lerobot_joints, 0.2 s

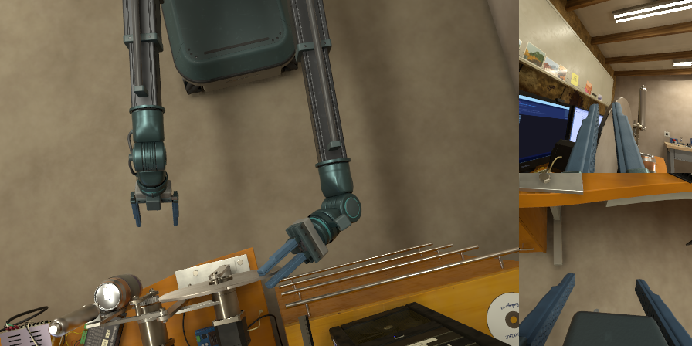R joints 9 99 125 -9 -57 3, 792 -320 -8, 52 -22 -82, -20 -97 14, 80. L joints -5 200 226 126 -65 87, 960 -78 316, 36 -76 54, -93 -30 20, 16. Torso joints 440. Camera 879 -74 1207, -12 3 -99, 23 97 0
{"right_j1.pos": 9.0, "right_j2.pos": 99.4, "right_j3.pos": 125.4, "right_j4.pos": -9.4, "right_j5.pos": -56.6, "right_j6.pos": 2.8, "right_grip.pos": 100, "left_j1.pos": -4.6, "left_j2.pos": 200.3, "left_j3.pos": 225.5, "left_j4.pos": 126.3, "left_j5.pos": -65.0, "left_j6.pos": 86.7, "left_grip.pos": 20, "t1.pos": 439.6}

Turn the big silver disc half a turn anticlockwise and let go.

{"right_j1.pos": 9.0, "right_j2.pos": 99.8, "right_j3.pos": 125.8, "right_j4.pos": -9.4, "right_j5.pos": -56.7, "right_j6.pos": 2.8, "right_grip.pos": 100, "left_j1.pos": -4.7, "left_j2.pos": 200.4, "left_j3.pos": 225.6, "left_j4.pos": 125.7, "left_j5.pos": -64.2, "left_j6.pos": 86.8, "left_grip.pos": 1, "t1.pos": 439.3}
